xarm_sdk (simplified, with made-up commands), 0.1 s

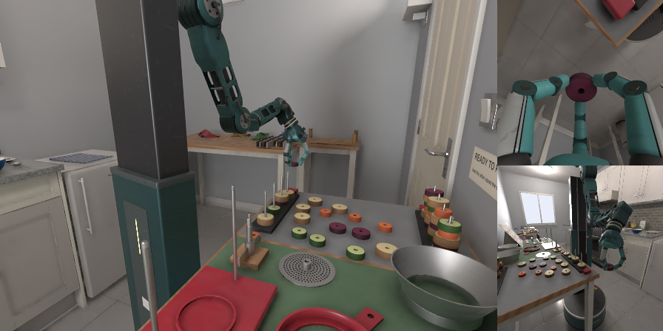R 508 -67 962, 0 0 -100, -44 90 0, 39, tips 0 -26 152, 25 14 152, -25 15 152. Base. Camera -470 -625 1231, 75 62 -25, 64 -77 -2
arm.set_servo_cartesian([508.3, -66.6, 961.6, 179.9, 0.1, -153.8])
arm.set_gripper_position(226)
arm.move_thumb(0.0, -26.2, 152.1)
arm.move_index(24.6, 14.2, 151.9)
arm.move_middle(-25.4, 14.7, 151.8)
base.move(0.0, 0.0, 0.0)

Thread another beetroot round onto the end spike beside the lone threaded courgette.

arm.set_servo_cartesian([507.4, -67.5, 962.4, 179.9, 0.2, -153.8])
arm.set_gripper_position(141)
arm.move_thumb(0.0, -4.1, 142.1)
arm.move_index(-3.4, 0.2, 136.9)
arm.move_middle(2.5, -2.3, 135.9)
